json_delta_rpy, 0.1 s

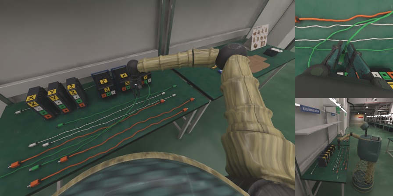R 714 -10 105, 1 0 -100, -4 100 0, 15. Base. Head -8 47. Camera 129 -11 678, 68 -9 -73, -14 -99 0

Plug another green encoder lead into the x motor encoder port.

{"arm": {"position": {"x": 12.8, "y": 9.4, "z": -1.7}, "rotation": {"roll": -0.1, "pitch": -0.1, "yaw": 5.3}, "grip": 0.00}}
